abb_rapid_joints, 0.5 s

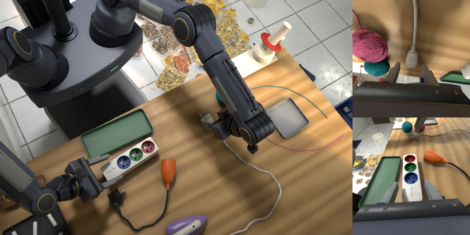R joints 19 39 1 97 40 59 50, 485 -164 66, 7 82 -57, 100 -9 0, 65. L joints -5 70 -5 35 -14 107 3, 566 183 61, -51 4 -86, -8 -100 0, 54. Torso joints 454. Camera 705 -193 960, -23 29 -93, 65 76 8
T_ROB_R: MoveAbsJ [19.4,38.7,0.7,97.0,40.3,59.3,49.7], vmax, fine, tool0;
T_ROB_R: g_MoveTo 64.7;
T_ROB_L: MoveAbsJ [-5.4,69.6,-5.1,35.3,-14.3,107.3,2.9], vmax, fine, tool0;
T_ROB_L: g_MoveTo 54.3;
Set_torso [454.2];

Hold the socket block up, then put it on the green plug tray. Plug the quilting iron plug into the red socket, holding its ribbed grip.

T_ROB_R: MoveAbsJ [21.0,43.0,1.0,96.6,41.0,56.9,46.0], vmax, fine, tool0;
T_ROB_L: MoveAbsJ [-4.6,71.1,-5.1,37.3,-14.0,103.3,3.6], vmax, fine, tool0;
